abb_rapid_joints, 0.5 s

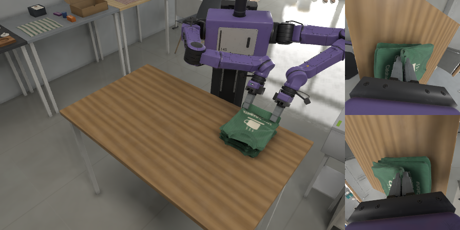R joints 91 -4 80 98 -69 -129 90, 415 76 109, 47 -28 -84, -70 46 -55, 7. L joints 117 68 50 127 -93 -50 -46, 493 198 110, 44 -31 -84, 71 -45 54, 10. Torso joints 725. Base. Camera 1497 -89 941, -75 -14 -65, -17 98 -2
T_ROB_R: MoveAbsJ [91.2,-4.3,80.2,97.8,-68.6,-128.6,90.4], vmax, fine, tool0;
T_ROB_R: g_MoveTo 7.3;
T_ROB_L: MoveAbsJ [117.4,68.4,50.4,126.6,-92.7,-49.9,-46.1], vmax, fine, tool0;
T_ROB_L: g_MoveTo 9.6;
Set_torso [725.2];
Set_base [0.0,0.0,0.0];

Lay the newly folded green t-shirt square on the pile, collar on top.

T_ROB_R: MoveAbsJ [90.0,-6.3,77.9,97.4,-70.8,-126.9,91.3], vmax, fine, tool0;
T_ROB_R: g_MoveTo 4.6;
T_ROB_L: MoveAbsJ [115.5,71.1,48.4,128.3,-98.9,-47.3,-45.6], vmax, fine, tool0;
T_ROB_L: g_MoveTo 6.1;
